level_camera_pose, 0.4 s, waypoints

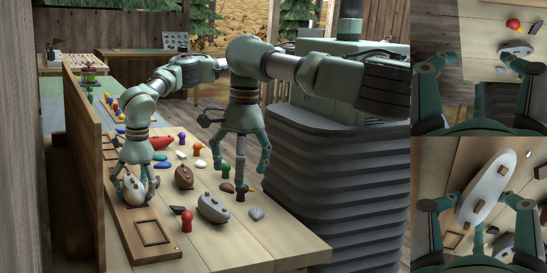R -165 466 1047, -1 100 1, 94 1 33, 64, tips 0 -42 147, 34 19 146, -34 20 146. L 85 321 851, 0 100 0, -82 0 57, 88, tips 0 52 147, 45 -26 147, -45 -26 147. Base. Camera 507, 1 28 96, 100 -4 0
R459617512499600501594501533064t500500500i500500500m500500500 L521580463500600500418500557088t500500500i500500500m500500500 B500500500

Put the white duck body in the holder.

R459617512499600501594501533073t500495500i505503501m496503500
